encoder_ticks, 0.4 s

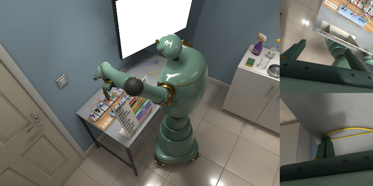R joints 27 48 -95 115 71 -129 51, 146 -316 17, -10 -57 -82, 99 -17 0, 2. L joints -9 145 20 113 164 -84 55, 378 288 500, 0 0 -100, 0 -100 0, 110. Torso joints 415. Base. Camera -207 951 1487, 32 -56 -77, -91 -39 -10
2357,2589,969,3357,2851,582,2625,2,1944,3694,2273,3338,3916,1095,2673,110,415,0,0,2048

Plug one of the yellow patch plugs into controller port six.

2357,2589,969,3356,2851,582,2624,20,1944,3694,2273,3338,3916,1095,2673,110,415,0,0,2048
